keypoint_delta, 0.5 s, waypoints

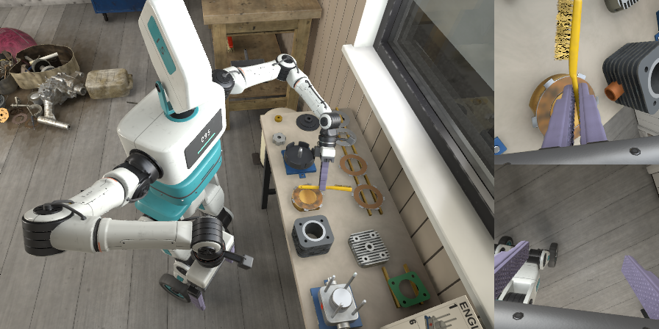R -73 883 311, 0 100 0, -48 0 -88, 128. L 305 1100 760, -4 82 -57, -12 -57 -82, 7. Base. Camera 1188, 1 79 62, 100 -1 0

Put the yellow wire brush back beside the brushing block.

R500500500 L546503494476539569494520554 B500500500
